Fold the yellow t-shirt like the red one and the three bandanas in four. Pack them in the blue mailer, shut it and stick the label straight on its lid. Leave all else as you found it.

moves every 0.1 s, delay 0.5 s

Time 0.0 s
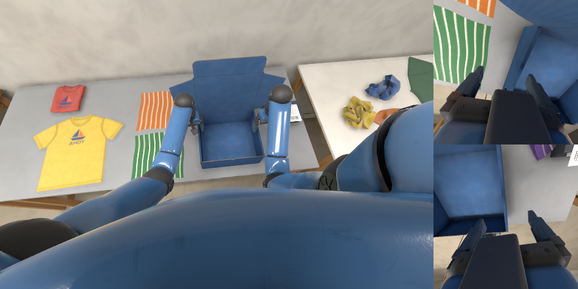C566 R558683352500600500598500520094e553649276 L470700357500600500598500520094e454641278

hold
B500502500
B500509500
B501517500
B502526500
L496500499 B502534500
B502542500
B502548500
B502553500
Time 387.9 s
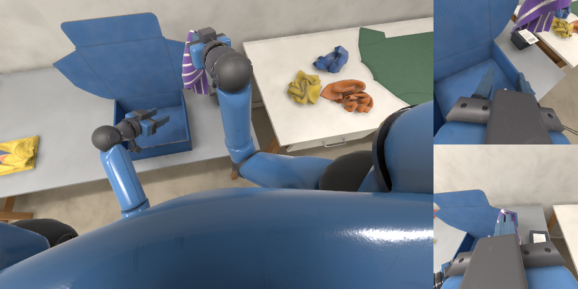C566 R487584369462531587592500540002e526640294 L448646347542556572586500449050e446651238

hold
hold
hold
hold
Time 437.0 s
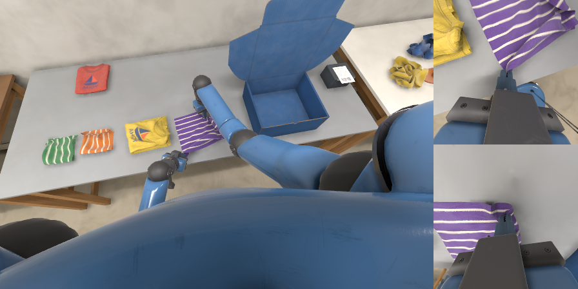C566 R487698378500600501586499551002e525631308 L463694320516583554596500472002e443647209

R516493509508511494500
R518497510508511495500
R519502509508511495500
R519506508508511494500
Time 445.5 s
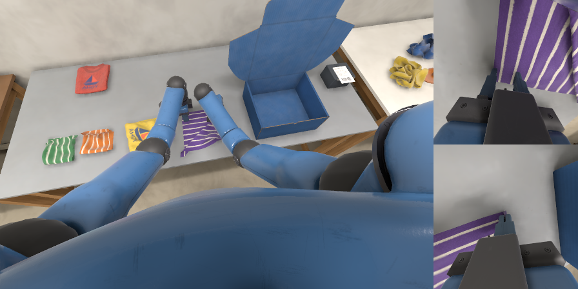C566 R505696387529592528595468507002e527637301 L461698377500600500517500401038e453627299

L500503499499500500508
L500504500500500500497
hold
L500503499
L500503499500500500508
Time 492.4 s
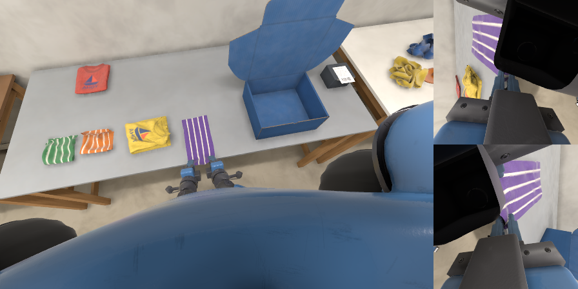C566 R495698319474563574493423563014e583645247 L472698314494561579518579441011e422644211

R499495503 L500498501
R499495502 L500498500500500500505
R499494503502500501497 L500498500
R499494503 L500498500
R500497502502499500497
hold
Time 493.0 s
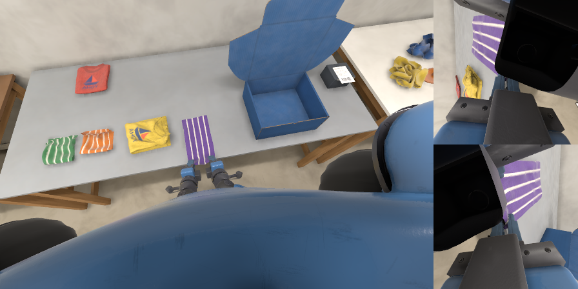C566 R495698319474563573493423563014e582645247 L472698314494561579518579441009e421644211

R500500500
hold
hold
R500500500500501500505
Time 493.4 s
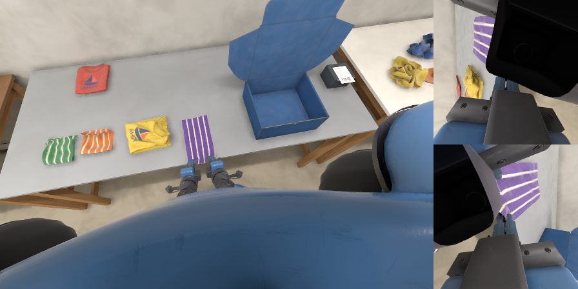C566 R495696319474562574494423563007e583645246 L472697314494561579518579441009e421644211

hold
hold
hold
hold
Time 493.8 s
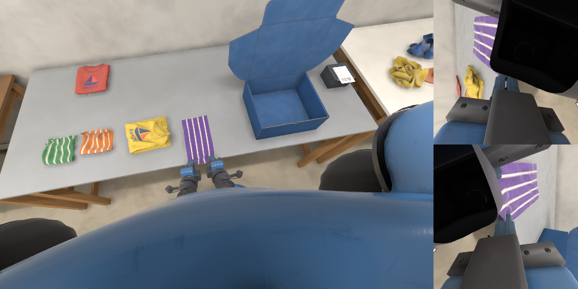C566 R495696319473561574493422562003e583645246 L472697314494561579518579441009e421644211

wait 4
L500499499
hold
hold
hold
R500498500499499500500 L500498500499500500504
R500496500498499500500 L500496500498500500500
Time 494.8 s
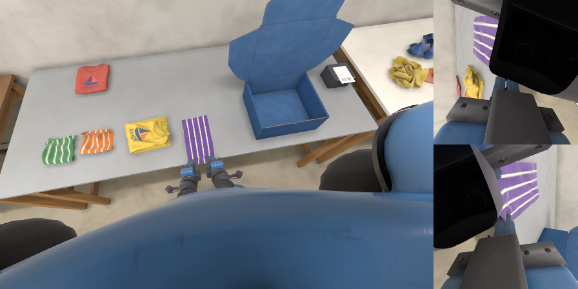C566 R495696319474561575493422562003e583645246 L472697314494561579518579441009e421644211

R500493501496500499500 L500493501496500500500
R500490502495500499500 L500491502495500499504
R499486504493500498500 L499487503494501499500
R499483506492500498500 L499484505492501499500
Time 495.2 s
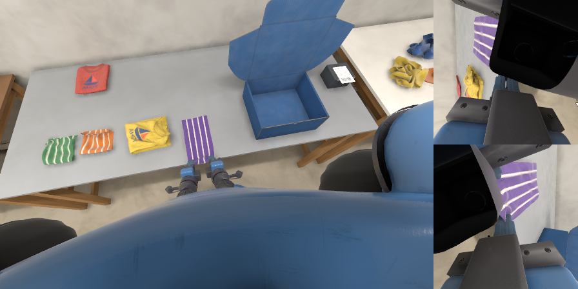C566 R495696319474561575493422562003e583645246 L472696313494561579518579441009e421643211

R498482508491500498500 L498482508491500498500
R498482511491500498504 L498482510491500498500
R498482513491500498500 L497482513491501498500
R497483515491499498500 L497483514491501498500
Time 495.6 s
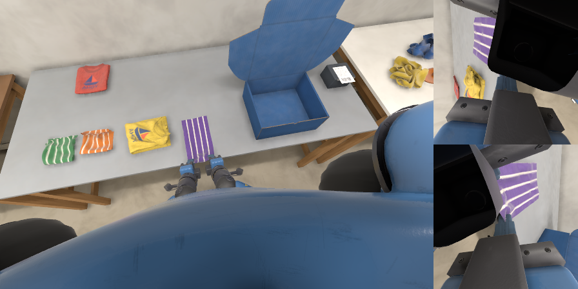C566 R495693319474565571492425566003e582645245 L472694314495565576519575437003e423644210

R497485517491499498500 L496485516491501499500
R497486518492500498500 L496487517491500499500
R496488519492500498500 L496488518491500498500
R496490519491500498500 L496490519491500498500
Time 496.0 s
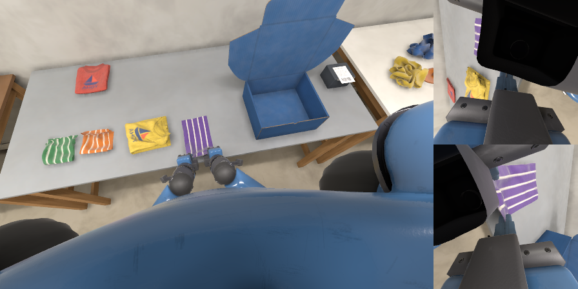C566 R494686323476575562490435575003e575647244 L471686317497574567520566428003e429645211

R496492520491500498500 L496492520491500499500
R496493521492499498500 L496493520492500499500
R496494522492499498500 L495494521492500498500
R496496522492500498500 L495495521492501498500
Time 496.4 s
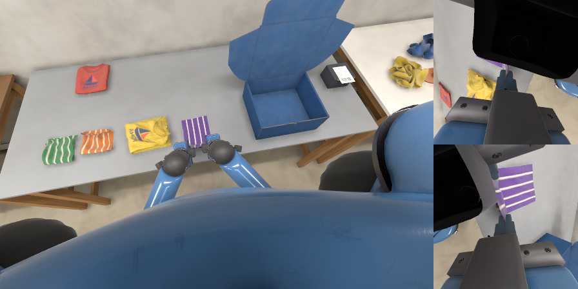C566 R492678331478584550487447584003e563650248 L470679325501584555520554418003e439649219

R496498522492500498500 L495497521492501499500
R496499522492500498500 L495499521492500499500
R496500522492500498500 L496500522492500498500
R497501522492499498500 L496501521492501498500
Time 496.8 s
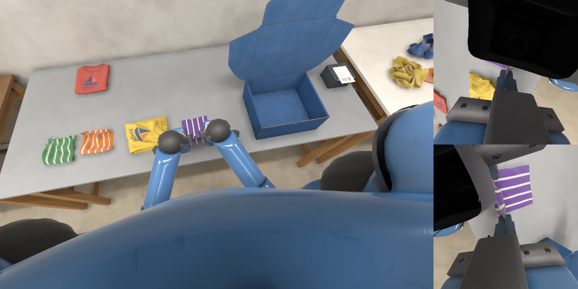C566 R491675339479590539485457589003e552651259 L468676332503589545521544412003e445651234

R496503521492499498500 L495503521492501499500
R496505521492500498500 L495505521492500499500
R497506520492500498500 L495507520492500498500
R497508520492500499500 L496508519492501498500
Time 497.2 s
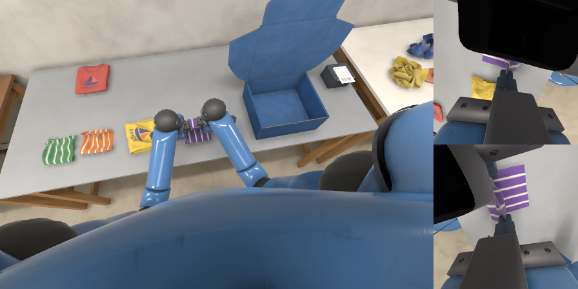C566 R489674350482595526483471594003e542649272 L466674343506594532521530407003e449650250

R496510519492499499500 L496510519491501499500
R497512519492499498500 L496511518491500499500
R497513518492500498500 L496513516491500498500
R497515516491500498500 L496515515491501498500
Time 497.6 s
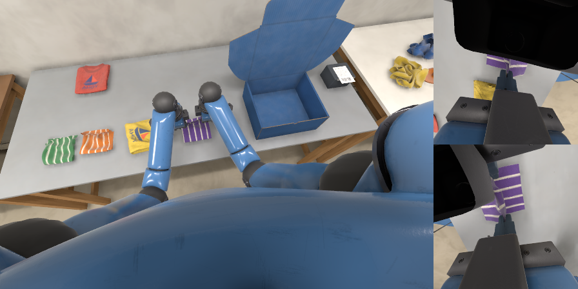C566 R487676358485598515482482597003e535645285 L464676351508597521521519404003e450647265

R498517514491499498500 L497517514491501498500
R498518512491499498500 L498518512491500498500
R498518509491500498500 L498519508491500498500
R499517506492500498500 L498518506492501499500
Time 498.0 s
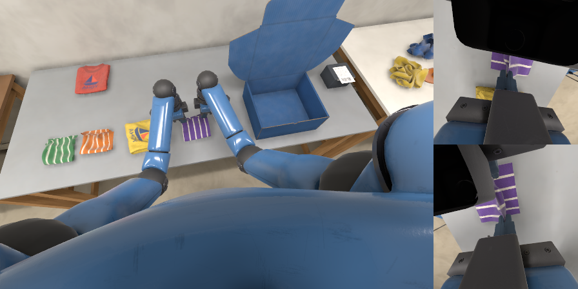C566 R485680367487599502480495598003e531640297 L462680360511599508521506402003e450641278

R500515503493500499500 L499515504493501499500
R500511501494500499500 L500511501495500499500
R501507500496500499500 L500507500497500499500
R501504500 L499504499498500500500
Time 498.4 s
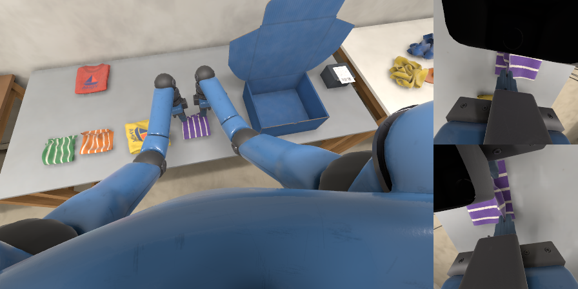C566 R484689374491599486480512597003e526631309 L461689367515599492520489403003e449634290

L499502499
L500501499499500500500
L500500500
hold
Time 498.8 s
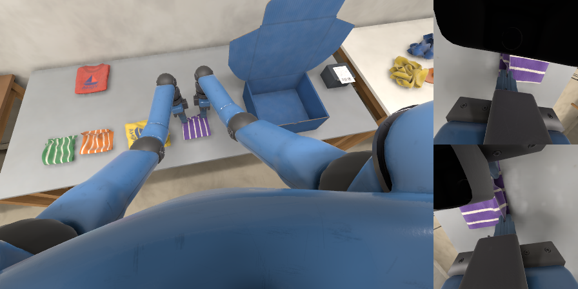C566 R484695375492597476480522595003e523622318 L461695368517597482519479404003e448626299

hold
hold
R500500500
hold
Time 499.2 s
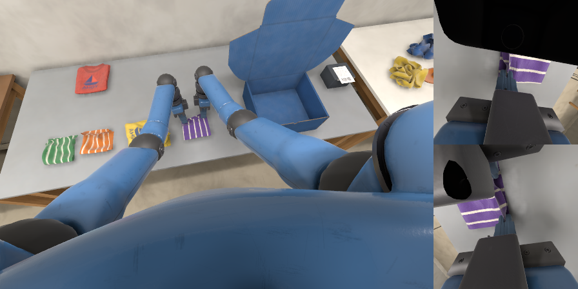C566 R484696375492597475480523595003e522620320 L461696368517596480518477404003e448625301

hold
hold
R500500500
hold
hold
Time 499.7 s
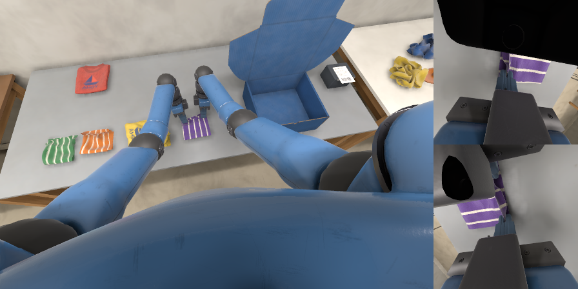C566 R484696375493597475480523595003e522620320 L461696368517597480518477404003e448624301

hold
hold
R500500500500500500537 L500500500500500500537
hold
hold
hold
L500499500
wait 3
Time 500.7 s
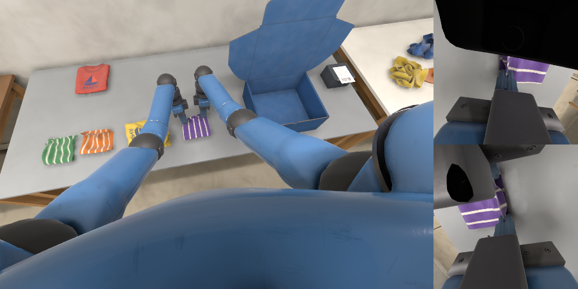C566 R484696375493597475480523595003e522620320 L461696368517597480519477404004e448624301

hold
hold
hold
R500500502 L500500502
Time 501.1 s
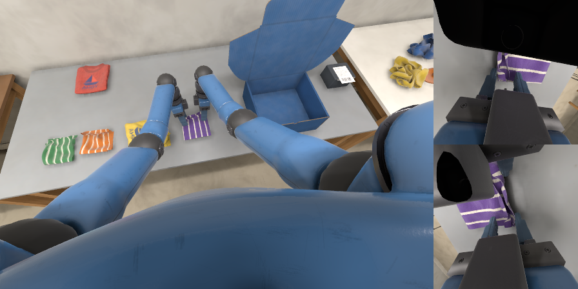C566 R484696375493597475480523595040e522620320 L461696368517596480518477404040e448624301

R500499506501499500500 L499499505501500501500
R499498511503500501500 L497498510503500501500
R499495513506501501500 L496496512506500501500
R500491513509501502500 L495491512510499502500
R502485508511500502500 L495484507511499502500
R504478501511500502500 L494476500511500502500
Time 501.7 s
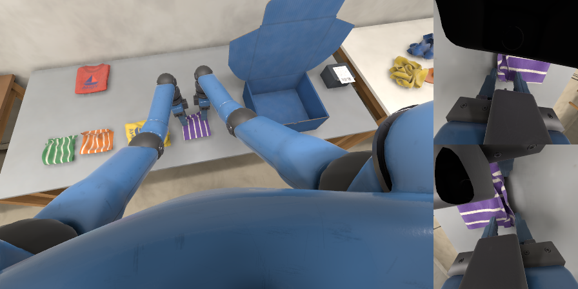C566 R484696376493597475480523595040e522620320 L461696369517597481519477404040e448624302

R504474497511500502500 L493473496511499503500
R504474496511500502500 L491474493510499503500
R503481497509497502500 L491481492508496502500
R501490498505491500500 L493490493505490500500
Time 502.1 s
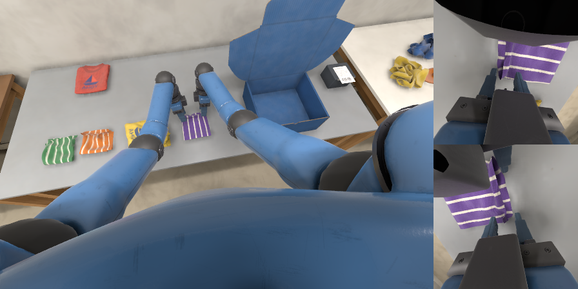C566 R484693381490598486480512597040e523621319 L459693373515599491520489403040e448625300

R500496498503487498500 L495497492502486499500
R499498499503485498500 L495498491501485499500
R498498498503485498500 L494498489501485499500
R498497498503485498500 L494498487501485499500
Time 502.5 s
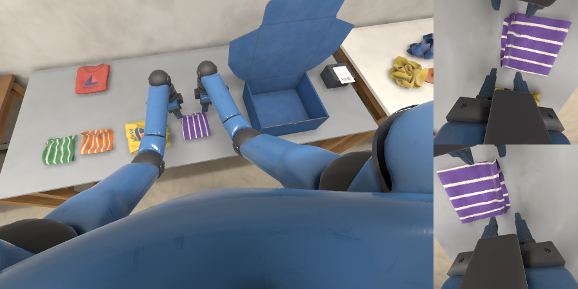C566 R485683381488599501480497598040e527632309 L456683373511599506521503402040e447634290

R498497498503485498500 L494498485501485499500
R497498498503486498500 L493497485501485499500
R496498498503486499500 L493498485501485499500
R496498498503485499500 L493499485501485499500
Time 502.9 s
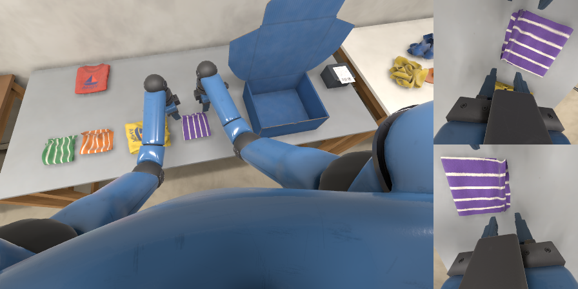C566 R485680380488599506460490591040e528634306 L453680368510599514541508409040e447639282

R497499498503485498500 L493499484501486499500
R497499497503486498500 L494499485501486499500
R497499497503486498500 L495499486501485499500
R496499498503485498500 L495499486501485499500
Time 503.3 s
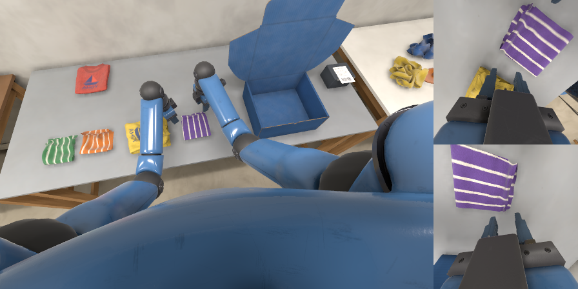C566 R484679379490599507443488581040e527634305 L450679363508598517559509420040e446642276

R496500498503485498500 L496500487500485499500
R497500497502486498500 L496500488500485498500
R497500497501487498500 L497500489501486497500
R496499498501486498500 L497500489501486497500
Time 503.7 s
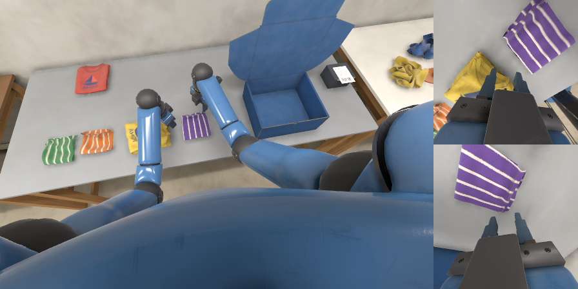C566 R483679378490599510424486564040e527635304 L447679355505598521577509437040e446645268

R496499498501486498500 L497500489500485497500
R496500497501486499500 L496500489500485497500
R495500497501486499500 L496500488501486497500
R495500497502486498500 L497500488501486497500
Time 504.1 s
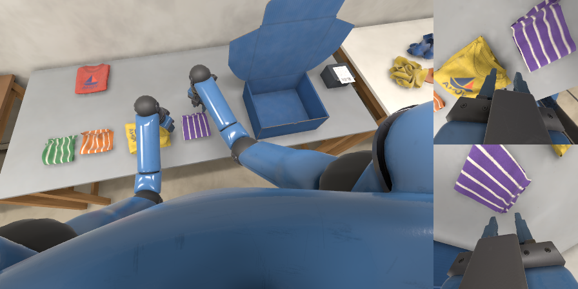C566 R481679377491599511412487545040e526635303 L445678350503597523590508457040e446647262

R495499497502486498500 L498499489501485497500
R495500497501487498500 L498499490500485497500
R496500497501487498500 L498500490500486497500
R496500497501488498500 L498500491501487497500
